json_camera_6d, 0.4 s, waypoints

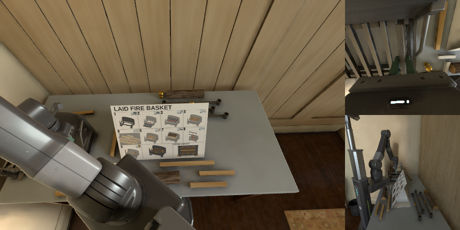R -466 114 719, 0 56 83, 100 -2 1, 15. Base. Camera 809, 0 -55 -83
{"arm": {"position": [-0.466, 0.114, 0.719], "rotation": [-0.020, -0.831, 0.556, 1.000, -0.016, 0.011], "gripper": 0.015}, "base": [0.000, 0.000, 0.000]}

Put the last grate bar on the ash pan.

{"arm": {"position": [-0.466, 0.132, 0.770], "rotation": [-0.011, -0.831, 0.557, 1.000, -0.010, 0.006], "gripper": 0.000}, "base": [0.000, 0.000, 0.000]}
